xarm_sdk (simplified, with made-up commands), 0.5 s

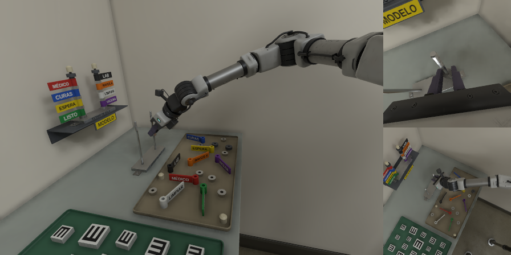R 885 170 94, 64 30 -71, 43 -90 0, 21. Camera 256 467 381, 73 -57 -38, -63 -78 -5
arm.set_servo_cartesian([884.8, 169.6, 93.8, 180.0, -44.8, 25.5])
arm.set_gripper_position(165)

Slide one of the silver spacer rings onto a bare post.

arm.set_servo_cartesian([884.4, 169.3, 35.0, 180.1, -44.7, 25.5])
arm.set_gripper_position(0)
